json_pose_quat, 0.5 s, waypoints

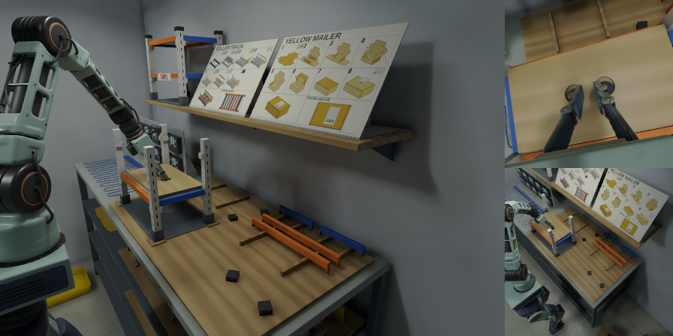R 477 329 183, 44 0 -90, 0 -100 0, 23. Base. Camera 70 -777 568, 59 75 -30, 79 -62 1
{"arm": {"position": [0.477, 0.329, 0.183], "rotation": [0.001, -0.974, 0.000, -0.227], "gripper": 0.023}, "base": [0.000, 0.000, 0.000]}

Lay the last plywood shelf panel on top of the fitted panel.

{"arm": {"position": [0.477, 0.329, 0.181], "rotation": [0.000, -0.974, 0.000, -0.227], "gripper": 0.038}}
